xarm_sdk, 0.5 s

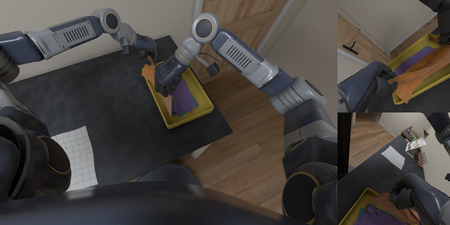R 400 38 187, 0 0 -100, -49 87 0, 0, tips 16 44 122, 21 58 126, 4 55 124, -13 52 122, -27 54 110. L 567 136 148, -1 0 -100, -49 87 0, 0, tips 16 -45 121, 21 -60 125, 4 -60 125, -13 -56 122, -28 -58 109. Base. Head 6 64. Camera 96 7 652, 43 4 -90, 10 -99 0
right.set_servo_cartesian([400.5, 37.8, 186.7, -179.8, 0.2, -150.5])
right.set_gripper_position(0)
right.move_thumb(16.4, 44.3, 121.9)
right.move_index(21.1, 58.5, 125.7)
right.move_middle(4.5, 55.0, 123.6)
right.move_ring(-12.7, 52.2, 121.7)
right.move_little(-27.1, 54.2, 109.6)
left.set_servo_cartesian([566.8, 135.5, 148.1, 179.9, -0.3, -150.4])
left.set_gripper_position(0)
left.move_thumb(16.2, -45.1, 120.9)
left.move_index(21.3, -59.7, 124.7)
left.move_middle(4.1, -60.0, 124.8)
left.move_ring(-12.7, -55.6, 121.8)
left.move_little(-28.0, -57.7, 109.1)
base.move(0.0, 0.0, 0.0)
head.move(5.8, 64.2)

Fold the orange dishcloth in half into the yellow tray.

right.set_servo_cartesian([402.6, 35.7, 179.1, -179.6, 0.2, -150.5])
right.move_thumb(17.5, 56.4, 116.8)
right.move_index(20.3, 46.6, 121.4)
right.move_middle(4.6, 52.9, 122.6)
right.move_ring(-12.7, 52.1, 121.8)
right.move_little(-27.0, 54.2, 109.6)
left.set_servo_cartesian([569.5, 134.0, 140.3, 180.1, -0.1, -150.4])
left.move_thumb(16.7, -53.4, 117.6)
left.move_index(20.7, -50.5, 121.6)
left.move_middle(4.3, -55.6, 122.9)
left.move_ring(-12.7, -55.5, 121.8)
left.move_little(-28.0, -57.6, 109.1)
base.move(-0.1, -0.1, 0.0)
head.move(5.8, 64.1)
